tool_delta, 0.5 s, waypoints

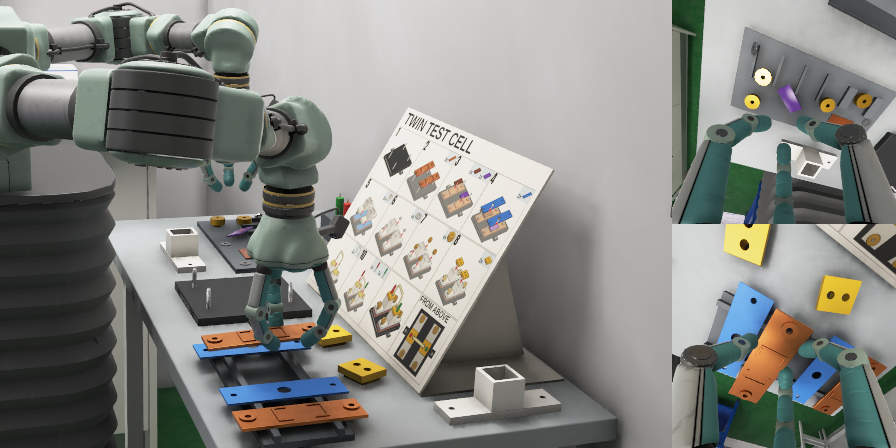R -41 479 1243, 1 100 0, 32 0 -95, 44, tips 0 -41 146, 21 14 144, -19 14 145. L -159 433 1818, 0 100 0, 94 0 -35, 34, tips 0 25 147, 22 -13 147, -22 -13 147. Base. Camera 535, 1 27 96, 100 -4 0

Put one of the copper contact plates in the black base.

R518368482500500500485t500517496i500490498m501488497 L501500500500500500501t500500500i500500500m500500500 B500500500
